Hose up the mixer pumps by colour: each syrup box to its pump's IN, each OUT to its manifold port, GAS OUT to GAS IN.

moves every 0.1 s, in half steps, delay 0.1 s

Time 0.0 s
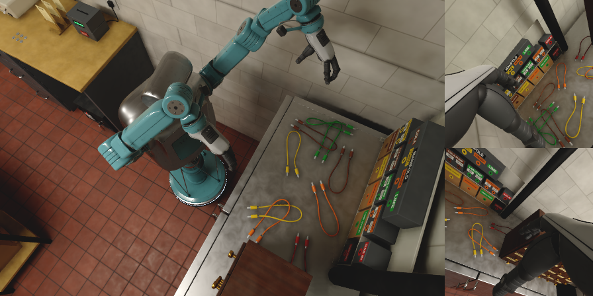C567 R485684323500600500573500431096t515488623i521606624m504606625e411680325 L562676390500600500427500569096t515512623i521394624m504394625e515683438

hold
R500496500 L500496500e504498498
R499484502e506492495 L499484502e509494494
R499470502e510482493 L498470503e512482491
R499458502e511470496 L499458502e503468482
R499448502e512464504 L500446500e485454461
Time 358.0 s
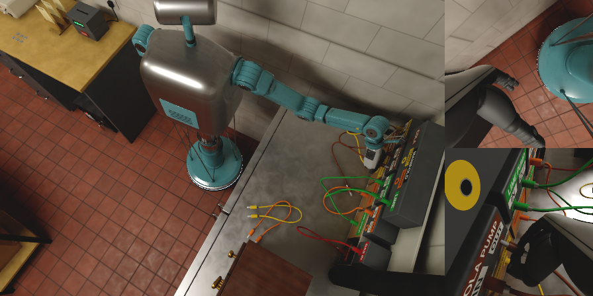C567 R648768340567574505451549428003t519534607i518559607m506545562e577751398 L415906482470566431486425435096t515512623i521394624m504394625e407788480

R502488494
R504494495
R504500498
hold
hold
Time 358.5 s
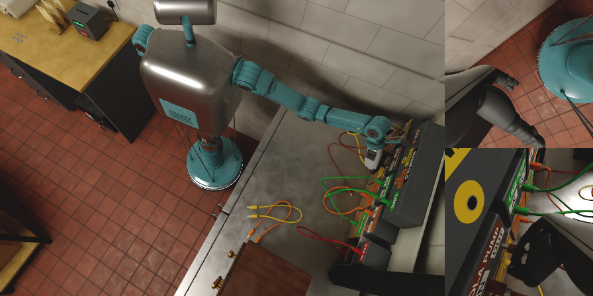C567 R648766339567574505451550429003t517534606i518559607m506545562e578750398 L415906482470566431486425435096t515512623i521394624m504394625e407788480

Rt502509496i502492496
hold
hold
R510498497t502515492i502486492m500500501
R514496495t504523486i504479486
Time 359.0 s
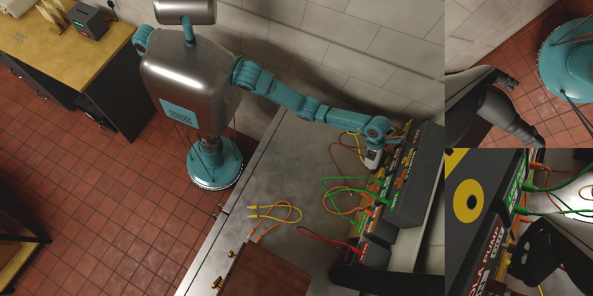C567 R648766339567574505451550429003t517534606i519559607m506545562e578750398 L415906482470566431486425435096t515512623i521394624m504394625e407788480

R518494493t504524485i503478485
R520494493i503477484
R520496493
R520494493i505477484
R523494490t506522486
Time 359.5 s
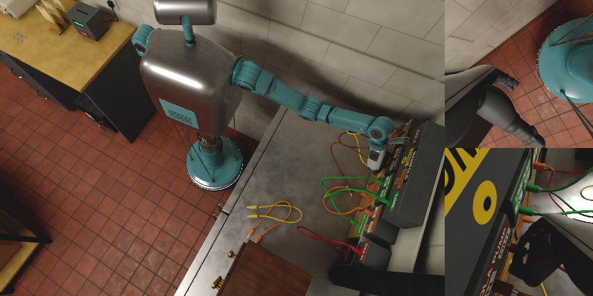C567 R650766338567574505450550429002t516536605i518560608m506545563e579747396 L415906482470566431485425435096t515512623i521394624m504394625e407788480

R523494490
hold
R515496494
hold
hold
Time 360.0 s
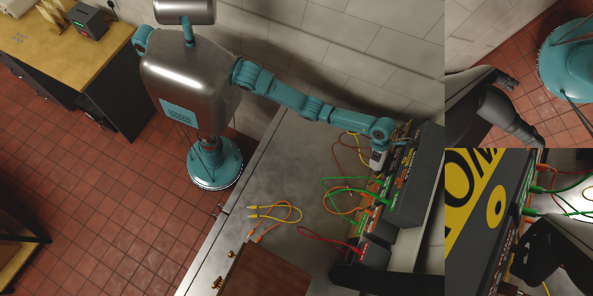C567 R652766337567574505450550429001t515536605i518560608m506545563e579746395 L415906482470566431485425435096t515512623i521394624m504394625e407788480

hold
hold
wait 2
R507498498t505520488i505479486
R503500500500500500500t502509495i502489495
R502500501t500500499i500499500
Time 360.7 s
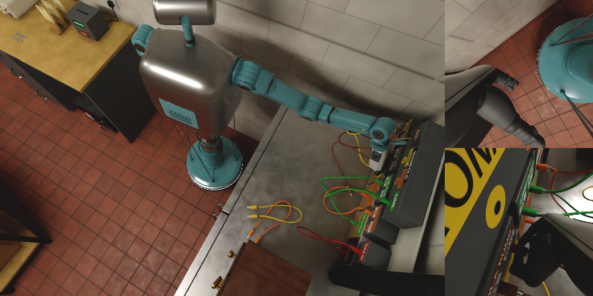C567 R651766337567574505451550429001t515536605i518560608m506545563e579746396 L415906482470566431486425435096t515512623i521394624m504394625e407788480

R500500500t500499500i500501500
R493492500t500498501i500501500
R479482502t500498500i500501499
R462468504t500496499i500503499
R451464508t501494501i499506499m500499505
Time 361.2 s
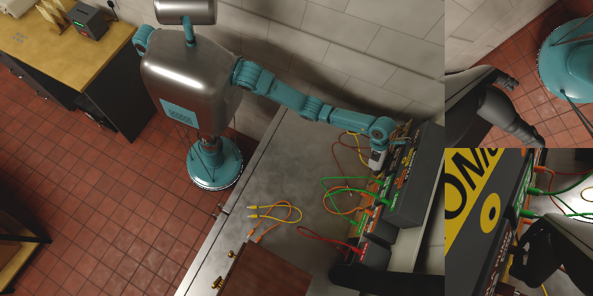C567 R648763338567574505450550429005t514533605i518562608m506545563e579748397 L415906482470566431486425435096t515512623i521394624m504394625e407788480

R465476506t502494502i499505500m500498507e493514500
Rt502496501m500498508
Rm500500506
hold
R494496501t501500500m500501502
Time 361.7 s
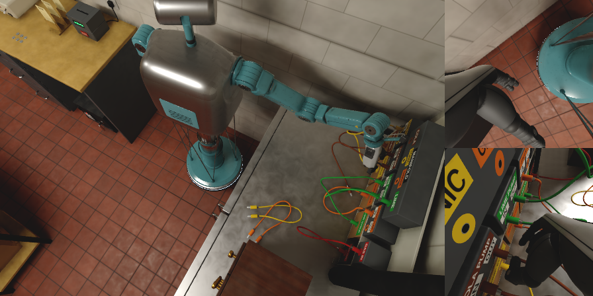C567 R643759338567574505450550429014t516527606i517568608m506543572e578750397 L415906482470566431486425435096t515512623i521394624m504394625e407788480

R465486503494498498500t501503499i500497499
R430478502488494496500t500501500i500498500m500500501
R408484493480486500500t500503499i500497499m499500500
R399494481475478506500t500499500i500500501m500500501e469550514
R396504472474476511500e476538522
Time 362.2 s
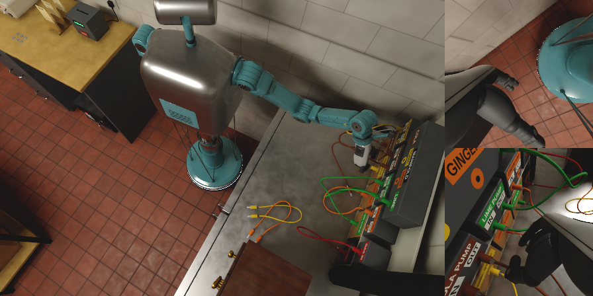C567 R630755338568573502455544422011t517528606i517566607m506544574e573757399 L415906482470566431486425435096t515512623i521394624m504394625e407788480

R397512467475476516500t500499501i500501500e472536511
R398516466474478521500
R401518462476480522500
R402520461476484525500
R405522460477486527500
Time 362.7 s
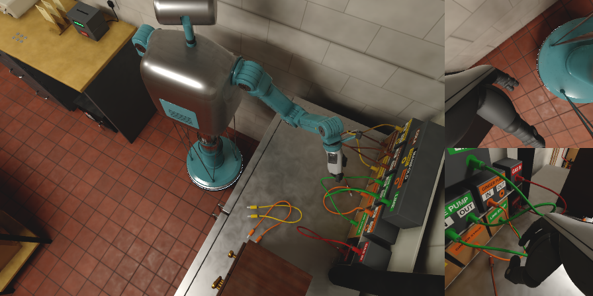C567 R600759329555584497470516406012t517528606i517566607m506544575e561770399 L415906482470566431486425435096t515512623i521394624m504394625e406789480

R408524463481488531500e443534472
R409524464485490534500e441530468
R411526462486492535500e443526469
R413526462489494534500t500497500i500503500e443524472
R418526466492494537500t499491501i499508500
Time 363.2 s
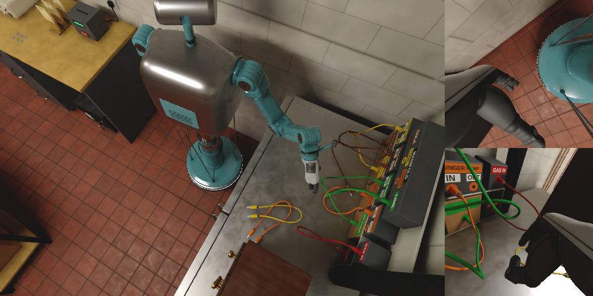C567 R574766319529595487478494403012t517528606i517567607m506544575e546778391 L415906482470566431486425435096t515512623i521394624m504394625e406789480

R421526465494496538500t498486503i498513503
R424528465497496538500t497484510i498516511
R425528466499496537500t499487512i499511512
R427528467502498537500t499492509i500506508
R429530468504498538500t499497504i500503503
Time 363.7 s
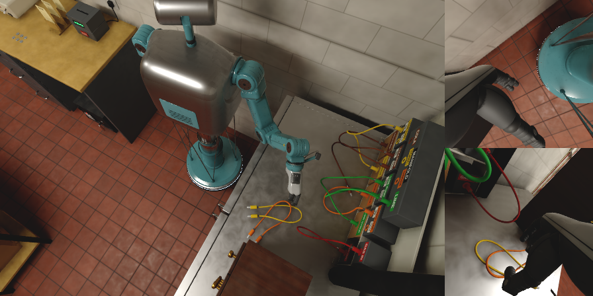C567 R552773309496599485487485402041t515509618i515585619m506544575e532781385 L415906482470566431486425435096t515512623i521394624m504394625e406789480

R431532468507498538500
R434532468507496538500t501499501i500501501
R436534469508496536500
R436536469511496536500t501499500
R437538467513496535500
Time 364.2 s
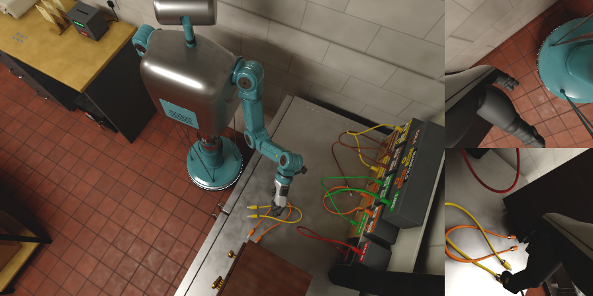C567 R532782301463592492494489401044t515506620i515588621m506544575e520781380 L415906482470566431486425435096t515512623i521394624m504394625e406789480

R440542467513496535500
R449544469511496531500
R458542473511494526500
R475526486506496515500
R491510496
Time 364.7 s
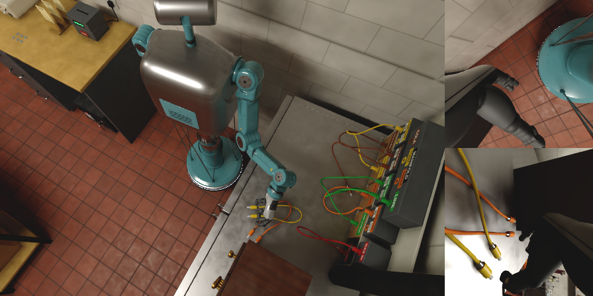C567 R517792294439579500500499400044t515506620i515587621m506544575e512779376 L415906482470566431486425435096t515512623i521394624m504394625e406789480

R500500500500500500500
hold
R501500498498500499500
R504506491488496499500
R506512485478494499500
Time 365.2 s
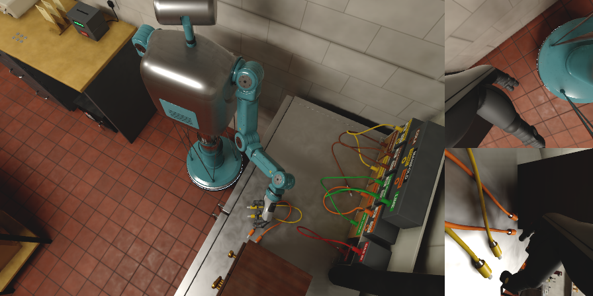C567 R517793293438579498500498400044t515506620i515587621m506544575e512779377 L415906482470566431486425435096t515512623i521394624m504394625e406789480

R506516482474494498500
R505518484474494498500
R503522490483496500500
R501526496
R500522500
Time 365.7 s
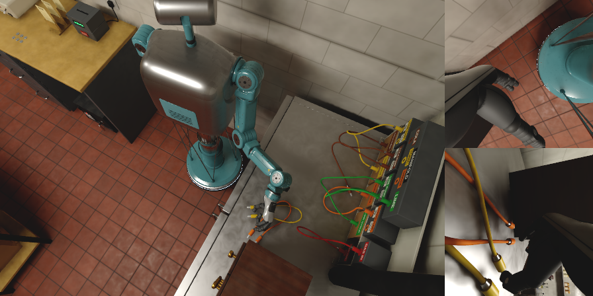C567 R518798289439577481505479402044t515506620i515587621m506544575e509782382 L415906482470566431486425435096t515512623i521394624m504394625e406789480

R500516503
R500508510
R500502517t499500500
R500500523
R501500526
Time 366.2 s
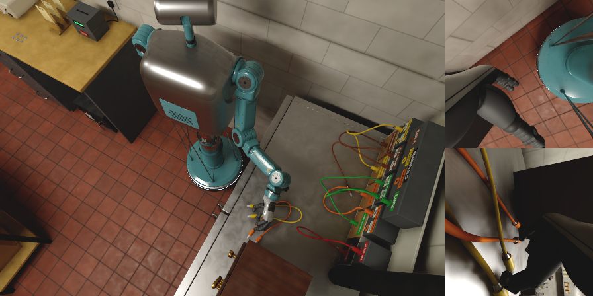C567 R518800291439577481505480402044t514507620i515587621m506544575e509783385 L415906482470566431486425435096t515512623i521394624m504394625e406789480

R501500526
R499498524
R500490513t501499500
R500482500503500500500t501501498i500497496
R497478490512500501500t501507490i500492487
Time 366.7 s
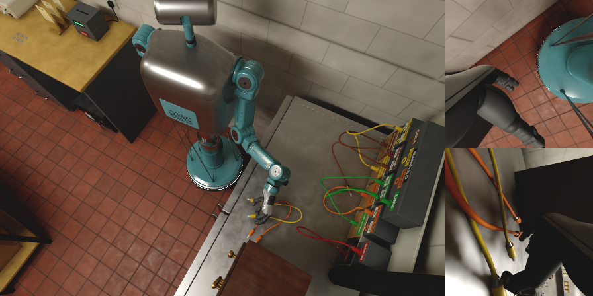C567 R519799297440577481505480402044t514506620i515587621m506544575e508784388 L415906482470566431486425435096t515512623i521394624m504394625e406789480

R495480486522498501500t502512487i501489487
R494482485527498501500t501511489i501490491
R492484487526498502500t501510494i501490497
R496490492516498502500t501508498i501495500
R500496497507500500500t501508500i500495500
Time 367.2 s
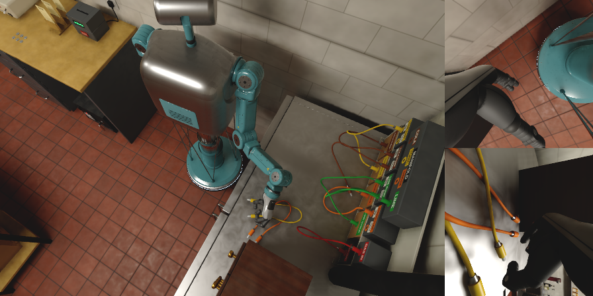C567 R517794294439579495507499400021t516521606i517571607m506544575e510780378 L415906482470566431486425435096t515512623i521394624m504394625e406789480

Rt501503500i500499500
Rt500501499i501493498m500500498
Rt499497500i500498500m500500499
Rt500501500i500498500
R499504502t501508498i501493498m500500499
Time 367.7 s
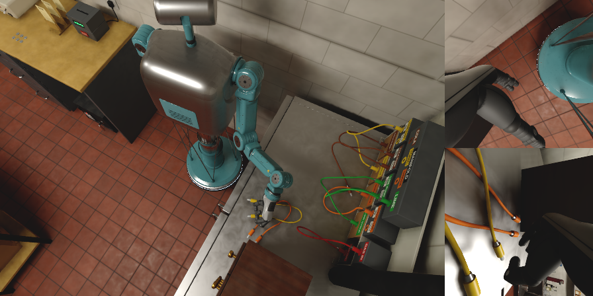C567 R517794294439579497506501400015t517525606i517566607m506544573e510780378 L415906482470566431486425435096t515512623i521394624m504394625e406789480

R496524502499502502500t501502500i500499500m500500501
R495544504499506502500t501506498i501494498m500500499
R498546503t500498501i499504501m500500501
R499538502
R500526500i499504502
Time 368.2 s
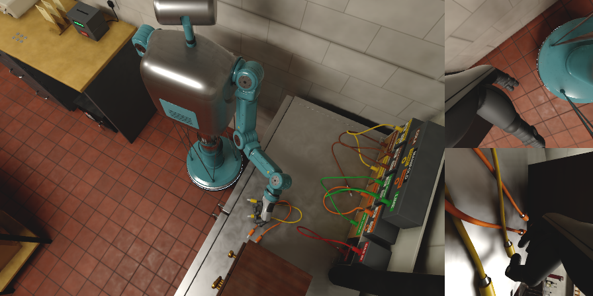C567 R516802294438578498504500400008t518530605i518563606m506544573e510781381 L415906482470566431486425435096t515512623i521394624m504394625e406789480

R500516500
R500510500
R500506500
R500506500
hold
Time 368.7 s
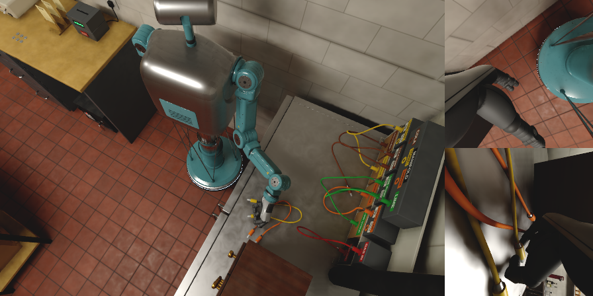C567 R516805294438579497504499400011t517528606i517566608m506544574e510782381 L415906482470566431486425435096t515512623i521394624m504394625e406789480

hold
Rt500499501i500501500
Rt500505500i500495500
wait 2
Ri501495500
hold
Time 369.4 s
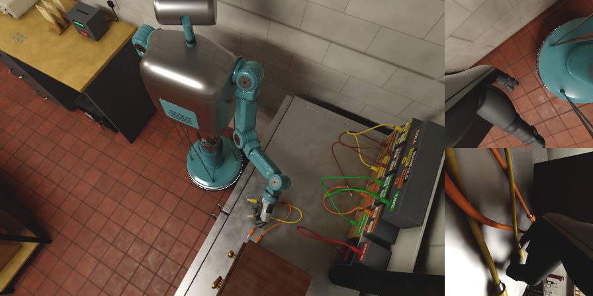C567 R516805294438579497504499400006t517532606i518562607m506544574e510781381 L415906482470566431486425435096t515512623i521394624m504394625e406789480

Rt500499499i500498499
Rt501506497i501493497m500500498
Rt501512494i502488494m500500497
R500500503t502513494i503487494m500500497
R500494503m500500497
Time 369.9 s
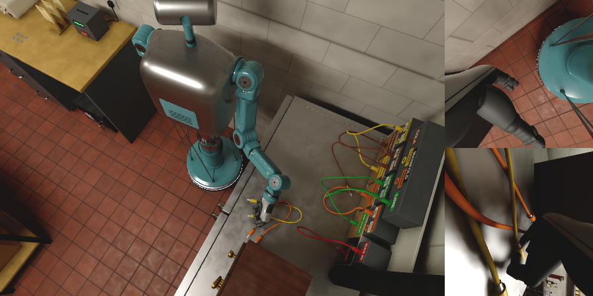C567 R516805294438579497504500400003t517534605i518560607m507544572e510781381 L415906482470566431486425435096t515512623i521394624m504394625e406789480

R499482502500500500500t502513494i502486493m500500497
R500470500m500500497
R500458500t502509496i499490495m500500497
R500452500t501505498i500493497m500500497
R500462500m500500497
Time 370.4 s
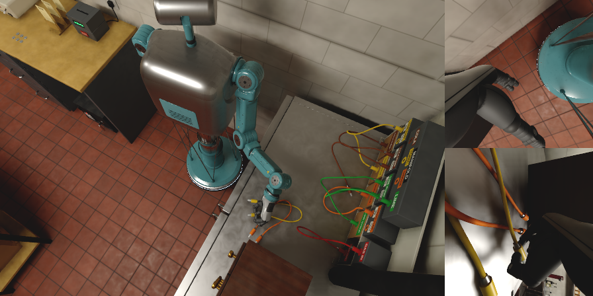C567 R516798294438579497504499400002t518534606i519560608m507544567e510780379 L415906482470566431486425435096t515512623i521394624m504394625e406789480

R500482500m500500497
hold
hold
Rm500501499
hold
R515498506501492498500
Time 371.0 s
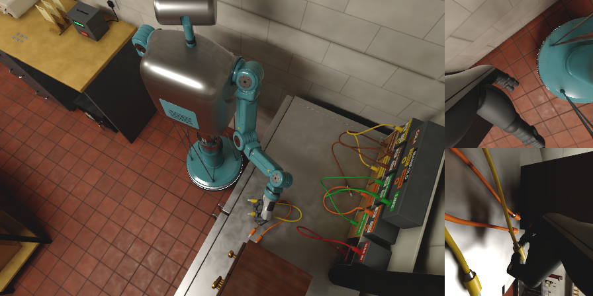C567 R516794295438579497504500400003t518534606i518559608m507544563e510780378 L415906482470566431486425435096t515512623i521394624m504394625e406789480

R541496521502478494500
R560496533504468491500
R564494538504464491500
R562490537504464491500
R558490536503464490500t500507497i501492496
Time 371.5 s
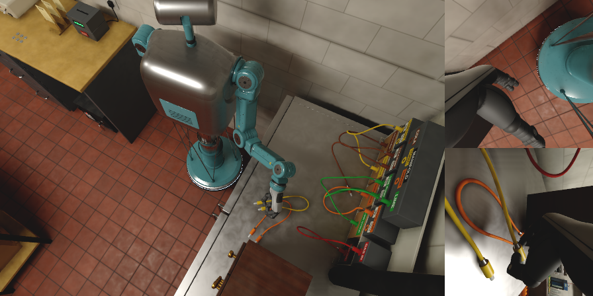C567 R531793302446583484531501405003t518534606i518559608m507545563e510783384 L415906482470566431486425435096t515512623i521394624m504394625e406789480

R557488538503464490500i501493496
R555486539504464491500
R555484539504464491500
R553484540503464490500
R550482540503464490500
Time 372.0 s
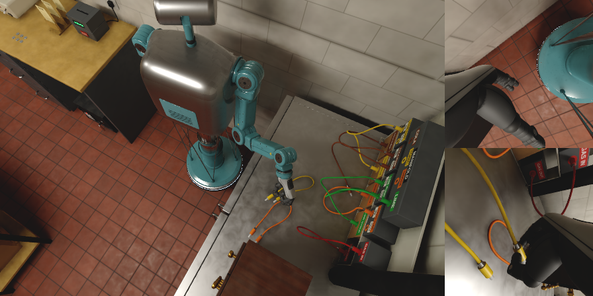C567 R547789311462588470561499420003t517534606i518559608m507545563e509785388 L415906482470566431486425435096t515512623i521394624m504394625e406789480

R549482542502464491500
R550480543500464490500
R550478543500464490500
R549478542502464491500
R549478542500464493500
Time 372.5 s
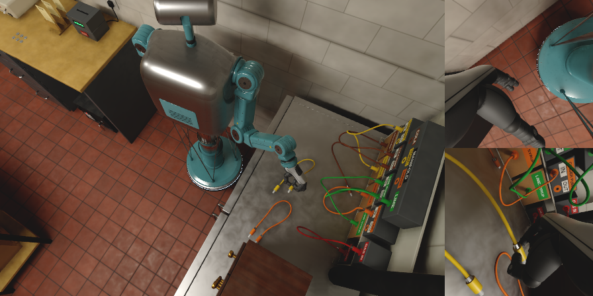C567 R561784323481590461583494445003t517534606i518559608m507545563e508785390 L415906482470566431486425435096t515512623i521394624m504394625e406789480

R547478543499464492500
R549476545499464492500
R548476546498464493500
R549474547499464494500
R549474547499462494500
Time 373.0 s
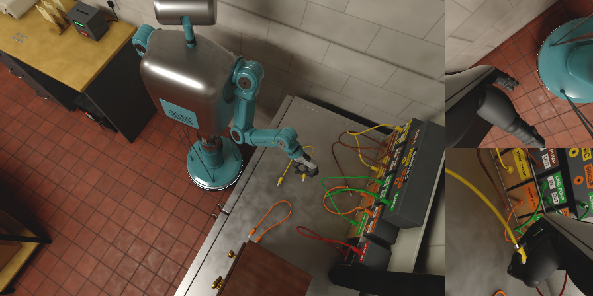C567 R573778333499590456595488472003t517534606i518559608m507545563e508785389 L415906482470566431486425435096t515512623i521394624m504394625e406789480

R551474549498462493500
R550472550496464495500
R551470551497464498500
R553470553497462498500
R552472554497462498500
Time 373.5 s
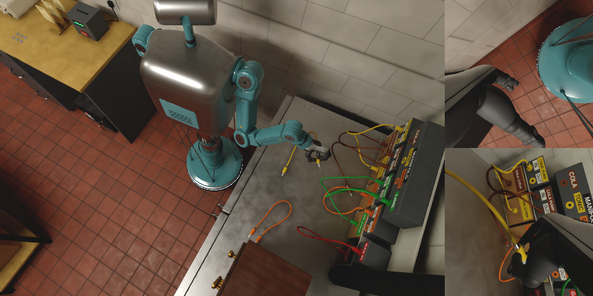C567 R589770348519588457598484510003t517534606i518559608m507545563e514782383 L415906482470566431486425435096t515512623i521394624m504394625e406789480

R555472557496464499500e540488480
R557470558494464501500e548484479
R558468559494464501500e554480475
R561468561495462504500e559476472
R564468561495462504500
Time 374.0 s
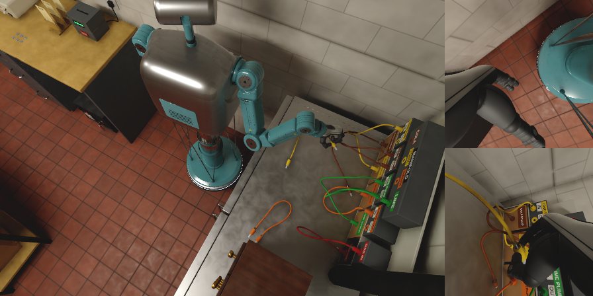C567 R605761364532586461589487543003t517534606i518559608m507545563e527777376 L415906482470566431486425435096t515512623i521394624m504394625e406789480

R567470564495464506500
R574472564494466508500
R581474562494466508500
R587484551496466509500i502492496
R595498537494466511500t501509496i502491495
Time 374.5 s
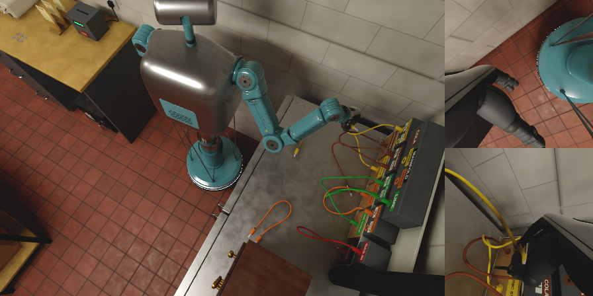C567 R626755380537587467571496570003t517534606i518559608m507545563e547765371 L415906482470566431486425435096t515512623i521394624m504394625e406789480

R595514514496466509500t501510495i502489494
R591530489499466504500t502512494i502488493
R585540467502470501500t502513493i502487492
R578542454503480500500t502515492i503485491
R571536453501490498500
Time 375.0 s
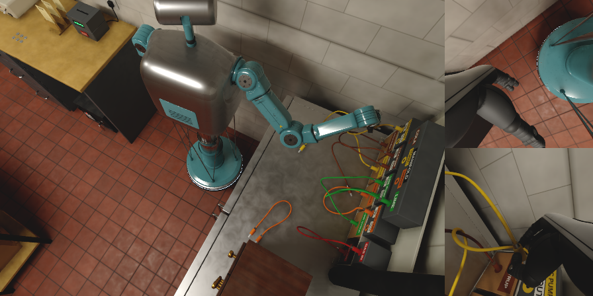C567 R650762377540589477550501587003t517534605i518559608m507545563e561753371 L415906482470566431486425435096t515512623i521394624m504394625e406789480

R561528459
R543518470
R519508484
Rt502512494i502487492
Rt501508497i501491495m500501499
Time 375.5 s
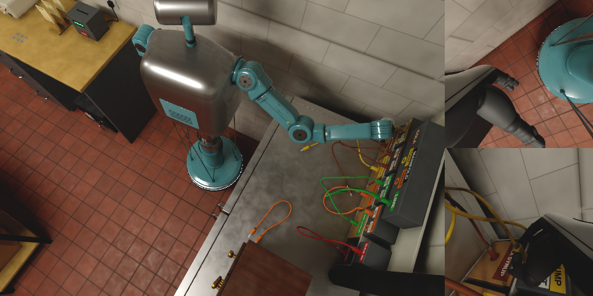C567 R659766371541589477548500588002t517534605i519559608m507545563e567747372 L415906482470566431486425435096t515512623i521394624m504394625e406789480

Rt501505498i501493497
hold
Ri501493496
Rt501506497
hold
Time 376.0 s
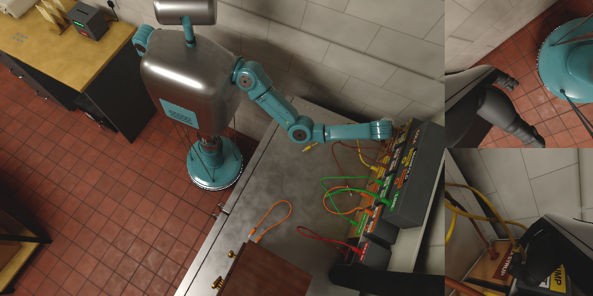C567 R659766370541588477548500587004t517534606i518559608m507546562e566747372 L415906482470566431486425435096t515512623i521394624m504394625e406789480

R504500498502500501500
R510500493502502504500
R516498489504502505500
R516496489504500505500
R514498491504500505500
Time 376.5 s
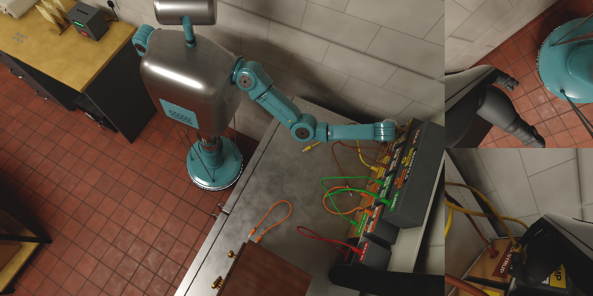C567 R662766369538590479549500587004t517534606i518559608m507546562e570742373 L415906482470566431486425435096t515512623i521394624m504394625e406789480

R514500491
R513500492
R512498494
R509500494
R509500494
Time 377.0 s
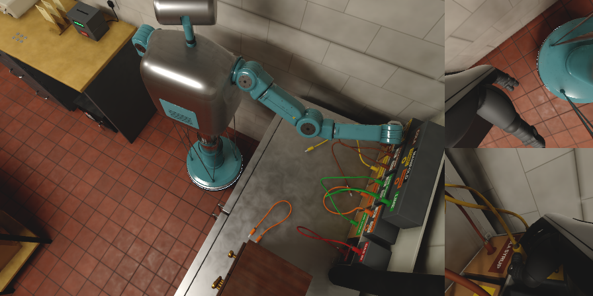C567 R665766367536591480549500587004t517534606i518559608m507546562e573737374 L415906482470566431486425435096t515512623i521394624m504394625e406789480

R509500494t501508497i502491495
Rt500509496i502490494
Rt500511495i502489493
Rt500512494i502487493
Rt501514494i503486492
